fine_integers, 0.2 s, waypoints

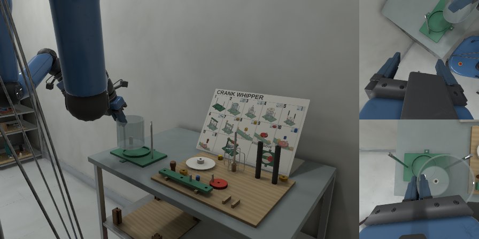R 426 122 162, 49 10 -87, 20 -98 0, 9. L 393 328 234, 50 -30 -81, -83 -44 -35, 94. Base. Camera -196 -710 453, 74 62 -27, 65 -76 0
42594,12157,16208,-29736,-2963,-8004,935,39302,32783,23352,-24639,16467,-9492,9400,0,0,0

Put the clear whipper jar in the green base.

44944,15069,15179,-29005,-5345,-7809,46,39301,32776,23353,-24640,16470,-9500,9400,-6,20,0
